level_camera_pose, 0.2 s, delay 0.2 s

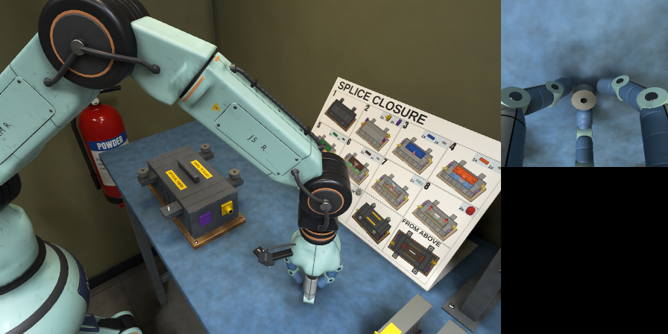R 100 560 366, 0 100 0, 23 0 97, 30, tips 0 -23 147, 20 12 147, -20 12 147. Base. Camera 581, -1 60 80, 100 2 0
R525640341500600500523500597030t500500500i500500500m500500500 B500500500

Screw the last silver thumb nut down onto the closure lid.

R525640341500600500523500597007t500507500i493496500m506496500
